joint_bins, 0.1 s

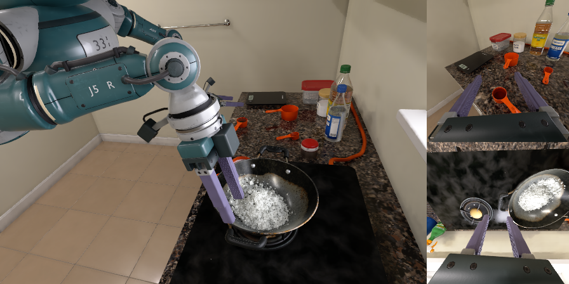R joints 78 40 -72 70 70 -84 34, 483 -256 317, 26 -2 -97, 11 99 1, 40. L joints 46 54 -124 73 -19 -71 -19, 331 506 140, 67 66 -34, 70 -72 0, 76. Torso joints 782. Camera 557 -529 620, -27 79 -54, 96 26 -10

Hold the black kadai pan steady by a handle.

130 128 126 128 129 128 128 127 130 129 126 130 129 127 128 242 120
